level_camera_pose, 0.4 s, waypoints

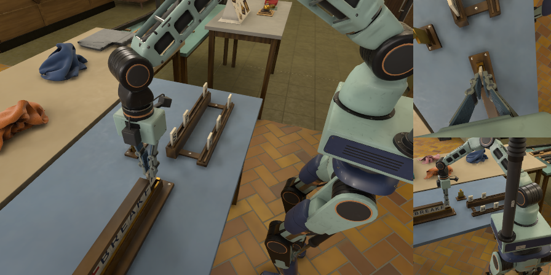R -138 489 426, 0 100 0, 95 0 -32, 7. Base. Camera 612, 2 66 75, 100 -2 0
R466622356500600500595500468007 B500500500

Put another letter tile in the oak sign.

R465625355499600500595501468000
